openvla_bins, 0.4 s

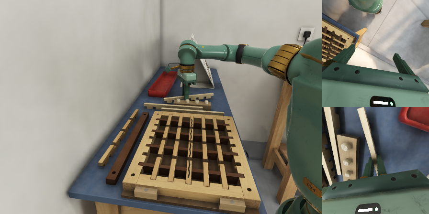R 115 -49 926, 0 91 42, -26 -40 88, 11. L 263 58 209, 0 91 42, 18 41 -89, 110. Base. Camera 361, 0 -91 -42

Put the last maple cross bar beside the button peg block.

127 132 130 128 129 128 56 128 128 128 128 128 128 255 128 128 128
